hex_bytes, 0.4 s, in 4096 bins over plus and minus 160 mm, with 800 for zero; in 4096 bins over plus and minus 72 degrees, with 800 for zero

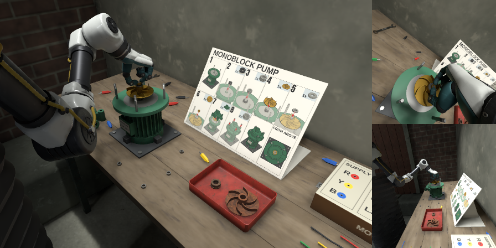R -154 390 795, -1 100 1, 74 0 67, 2, tips 18 34 106, 18 58 108, 7 45 63, -10 43 56, -22 42 51. Base. Camera 592, -1 57 82, 100 1 0

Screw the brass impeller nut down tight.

8048197FF801801505E9E7FC76483F7E78A783A800800800800800800800800800800800800
